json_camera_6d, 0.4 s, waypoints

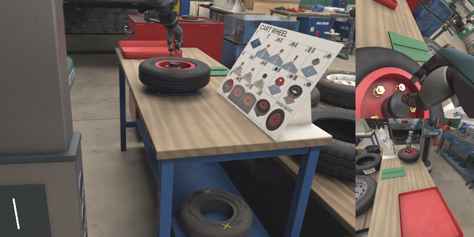R -15 -297 1463, -3 90 43, 52 -36 78, 13, tips 15 27 124, 15 67 125, 6 44 74. Base. Camera 1261, 5 -92 -39
{"arm": {"position": [-0.015, -0.297, 1.463], "rotation": [-0.856, -0.247, 0.453, 0.515, -0.358, 0.779], "gripper": 0.013, "thumb": [0.015, 0.027, 0.124], "index": [0.015, 0.067, 0.125], "middle": [0.006, 0.044, 0.074]}, "base": [0.000, 0.000, 0.000]}

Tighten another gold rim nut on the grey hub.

{"arm": {"position": [-0.047, -0.278, 1.485], "rotation": [-0.817, -0.345, 0.461, 0.568, -0.351, 0.744], "gripper": 0.013, "thumb": [0.015, 0.027, 0.124], "index": [0.015, 0.067, 0.125], "middle": [0.006, 0.044, 0.075]}, "base": [0.000, 0.000, -0.001]}
